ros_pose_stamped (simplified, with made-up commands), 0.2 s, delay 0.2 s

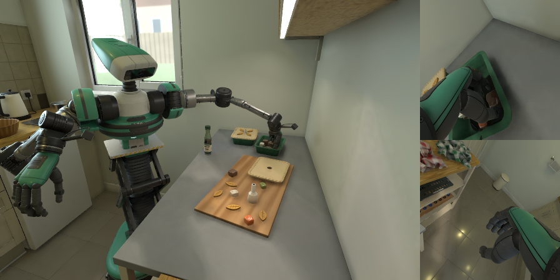R 521 -349 177, 0 -1 -100, 78 -63 0, 40, tips 15 19 124, 21 74 125, 4 74 126, -12 75 122, -27 77 109. L 382 720 38, 0 0 -100, 52 -85 0, 25, tips 14 -19 124, 15 -75 126, 6 -43 74, -10 -40 66, -21 -39 59. Base. Camera 1139 -245 540, -78 51 -36, 55 84 0
right_pose: {position: {x: 0.5205, y: -0.3486, z: 0.1768}, orientation: {x: 0.903, y: 0.430, z: -0.001, w: 0.003}}
right_gripper: {position: 0.0396}
right_thumb: {thumb_x: 0.0152, thumb_y: 0.0195, thumb_z: 0.1242}
right_index: {index_x: 0.0210, index_y: 0.0739, index_z: 0.1252}
right_middle: {middle_x: 0.0042, middle_y: 0.0742, middle_z: 0.1257}
right_ring: {ring_x: -0.0124, ring_y: 0.0749, ring_z: 0.1215}
right_little: {little_x: -0.0273, little_y: 0.0773, little_z: 0.1093}
left_pose: {position: {x: 0.3818, y: 0.7200, z: 0.0379}, orientation: {x: 0.963, y: 0.271, z: -0.002, w: 0.001}}
left_gripper: {position: 0.0254}
left_thumb: {thumb_x: 0.0145, thumb_y: -0.0186, thumb_z: 0.1244}
left_index: {index_x: 0.0151, index_y: -0.0749, index_z: 0.1258}
left_middle: {middle_x: 0.0063, middle_y: -0.0431, middle_z: 0.0737}
left_ring: {ring_x: -0.0096, ring_y: -0.0398, ring_z: 0.0659}
left_little: {little_x: -0.0212, little_y: -0.0393, little_z: 0.0595}
base: {forward: 0.0000, left: 0.0000, turn_left: 0.000}

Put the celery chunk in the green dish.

right_pose: {position: {x: 0.5203, y: -0.3490, z: 0.1769}, orientation: {x: 0.903, y: 0.430, z: -0.001, w: 0.003}}
right_gripper: {position: 0.0399}
right_thumb: {thumb_x: 0.0147, thumb_y: 0.0188, thumb_z: 0.1244}
right_index: {index_x: 0.0209, index_y: 0.0743, index_z: 0.1260}
right_middle: {middle_x: 0.0042, middle_y: 0.0741, middle_z: 0.1257}
right_ring: {ring_x: -0.0124, ring_y: 0.0752, ring_z: 0.1215}
right_little: {little_x: -0.0276, little_y: 0.0773, little_z: 0.1093}
left_pose: {position: {x: 0.3974, y: 0.6970, z: 0.0784}, orientation: {x: 0.972, y: 0.234, z: -0.011, w: 0.002}}
left_gripper: {position: 0.0182}
left_thumb: {thumb_x: 0.0155, thumb_y: -0.0247, thumb_z: 0.1234}
left_index: {index_x: 0.0161, index_y: -0.0680, index_z: 0.1248}
left_middle: {middle_x: 0.0063, middle_y: -0.0438, middle_z: 0.0732}
left_ring: {ring_x: -0.0096, ring_y: -0.0395, ring_z: 0.0654}
left_little: {little_x: -0.0210, little_y: -0.0392, little_z: 0.0589}
base: {forward: 0.0000, left: 0.0001, turn_left: -0.001}
